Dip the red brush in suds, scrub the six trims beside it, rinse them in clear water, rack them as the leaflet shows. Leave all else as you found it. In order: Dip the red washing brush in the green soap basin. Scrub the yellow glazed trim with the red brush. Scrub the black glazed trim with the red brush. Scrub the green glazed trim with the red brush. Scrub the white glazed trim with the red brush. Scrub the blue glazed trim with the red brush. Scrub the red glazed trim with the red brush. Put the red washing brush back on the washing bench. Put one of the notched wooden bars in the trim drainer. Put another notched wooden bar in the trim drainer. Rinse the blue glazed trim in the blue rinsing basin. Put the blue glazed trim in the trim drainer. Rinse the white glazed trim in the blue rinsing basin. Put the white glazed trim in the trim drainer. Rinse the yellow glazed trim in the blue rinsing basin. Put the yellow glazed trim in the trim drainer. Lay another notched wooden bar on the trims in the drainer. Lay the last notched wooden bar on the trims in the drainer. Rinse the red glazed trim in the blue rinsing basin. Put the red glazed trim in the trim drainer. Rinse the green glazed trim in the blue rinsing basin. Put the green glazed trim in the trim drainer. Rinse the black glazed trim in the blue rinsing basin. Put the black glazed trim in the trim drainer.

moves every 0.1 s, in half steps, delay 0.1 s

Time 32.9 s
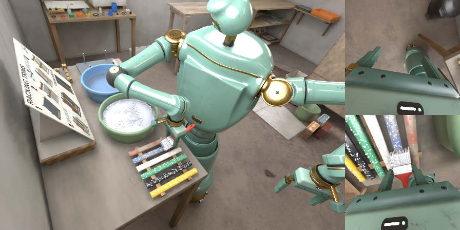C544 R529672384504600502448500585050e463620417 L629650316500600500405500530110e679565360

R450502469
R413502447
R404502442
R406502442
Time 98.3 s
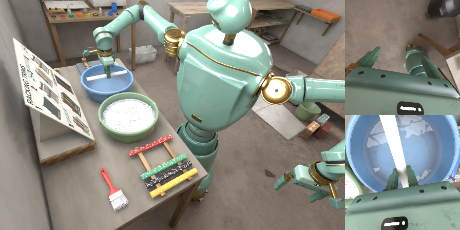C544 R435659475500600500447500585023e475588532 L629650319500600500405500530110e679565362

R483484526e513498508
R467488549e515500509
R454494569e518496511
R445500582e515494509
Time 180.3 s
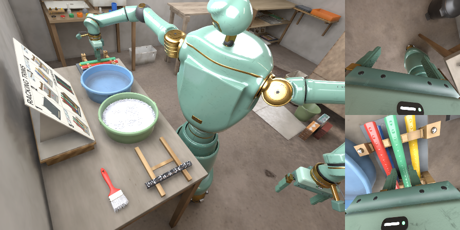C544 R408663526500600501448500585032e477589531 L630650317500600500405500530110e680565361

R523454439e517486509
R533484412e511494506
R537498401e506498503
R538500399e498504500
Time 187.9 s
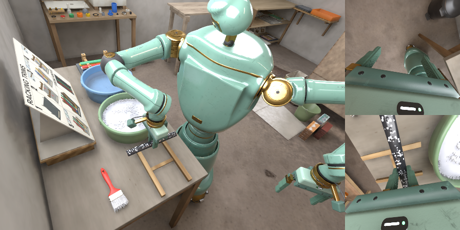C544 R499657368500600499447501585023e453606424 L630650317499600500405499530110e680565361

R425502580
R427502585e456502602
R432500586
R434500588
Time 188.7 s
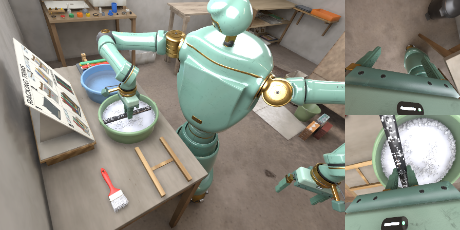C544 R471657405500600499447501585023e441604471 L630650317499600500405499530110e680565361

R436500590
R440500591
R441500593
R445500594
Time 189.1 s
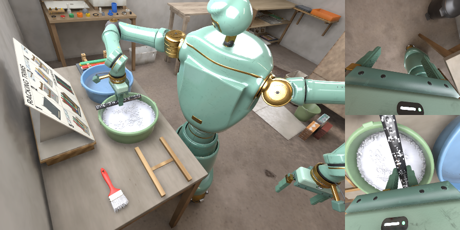C544 R456657427501600499447501585023e447600496 L630650317499600500405499530110e680565361

R447500596
R451498597
R455498598
R459500598
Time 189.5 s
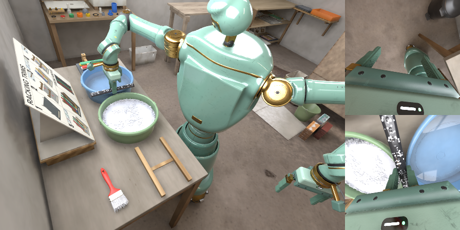C544 R447657445500600500447501585023e459595516 L630650317499600500405499530110e680565361

R458500600e566482566
R461502599e565486560
R467520584e550490541
R475544565e530494524
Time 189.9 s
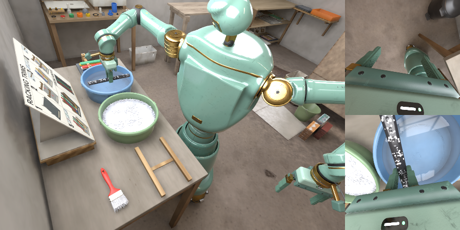C544 R439659466501600499447501585023e473592528 L630650317499600500405499530110e680565361

R486570536e507502505
R493582515e491510494
R489574516e491512494
R481552527
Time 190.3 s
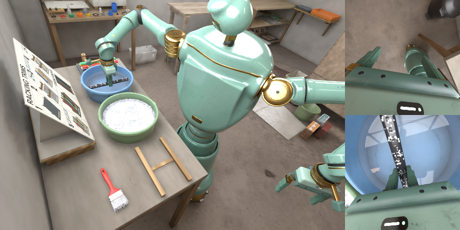C544 R436674472501600500447500585023e472593528 L630650317500600500405500530110e680565361

R477526539
R477506537
R497500508
R516500476
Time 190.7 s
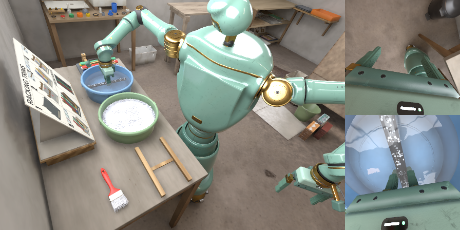C544 R433678478500600500447500585023e473593529 L630650317500600500405500530110e680565361

R525500460
R522498465
R503498494
R483500526
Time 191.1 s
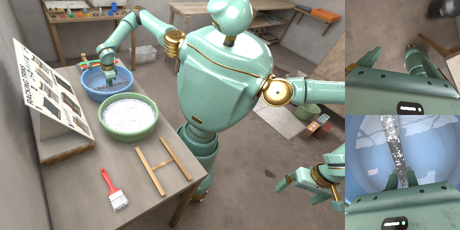C544 R436678473500600500447500585023e471593527 L630650317500600500405500530110e680565361

R475500540
R477498539e516502513
R486498524500500502500
hold
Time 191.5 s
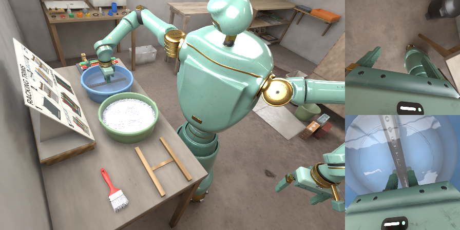C544 R432678479500600500447500585023e474593529 L630650317500600500405500530110e680565361

hold
hold
R511500482
R522500465
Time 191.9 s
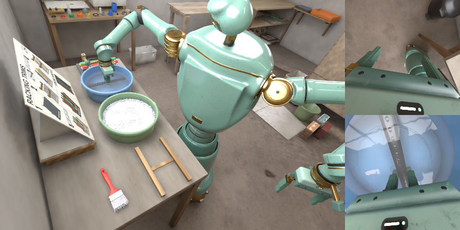C544 R433678478500600500447500585023e474593529 L630650317500600500405500530110e680565361

R528500458
R524498466
R505490495
R486480522
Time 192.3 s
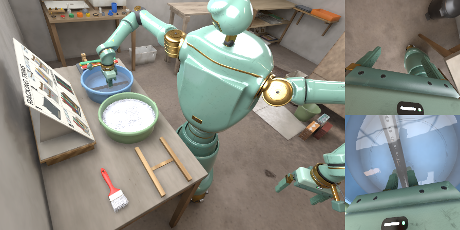C544 R436677472499600500447500585023e472593527 L630650317500600500405500530110e680565361

R486468524
R494462509
R500468502
R500478500
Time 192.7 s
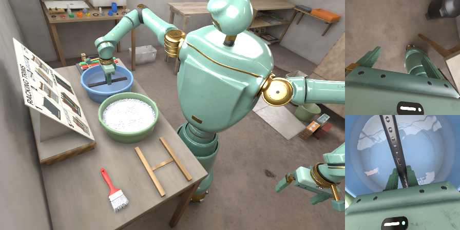C544 R435670475500600500447500585023e475591530 L630650317500600500405500530110e680565361

R500484500
R502484500
R502484500e507504505
R500484500
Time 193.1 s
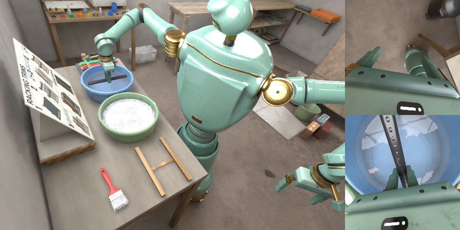C544 R435667475500600500447500585023e476591530 L630650317500600500405500530110e680565361

R500484500
R500484500
R500484500
R500484500
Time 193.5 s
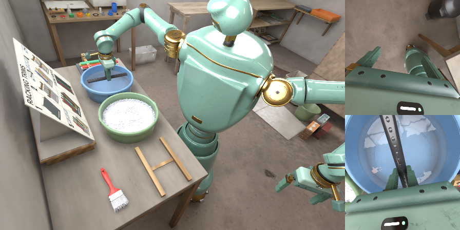C544 R435663475500600500447500585023e476591531 L630650317500600500405500530110e680565361

R500486500
R500484500
R500484502
R499484504
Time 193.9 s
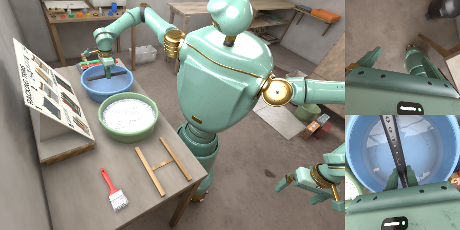C544 R435660475500600500447500585023e477590531 L630650317500600500405500530110e680565361

R492480513
R483480528
R465488553
R448496576e515498509
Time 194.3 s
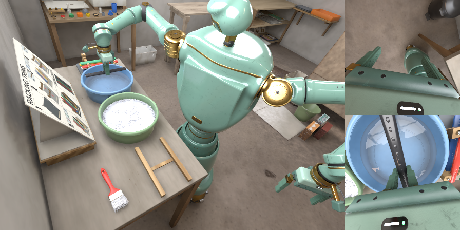C544 R431657481500600500447500585023e479588532 L630650317500600500405500530110e680565361

R438500589e509500506
R437500593e504498503
R437500593e496498497
R438500591e487498492
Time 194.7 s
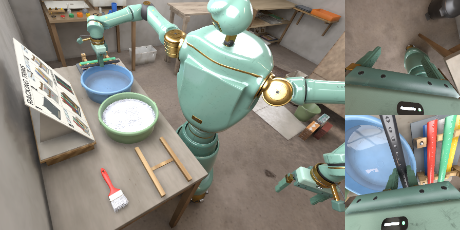C544 R416657503500600499447501585023e480588533 L630650317499600500405499530110e680565361

R438502591e480504488
R437502593e470504483
R437502593e465510478
R440500589e458514472
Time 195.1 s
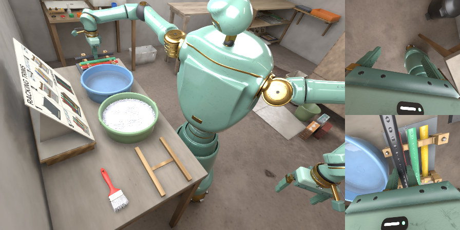C544 R405657520501600499447501585023e474589529 L630650317499600500405499530110e680565361

R449500574
R462500554
R479500529
R492500509
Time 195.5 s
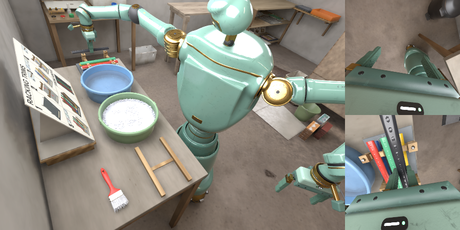C544 R397657532500600500447500585023e467592524 L630650317500600500405500530110e680565361

hold
hold
hold
hold
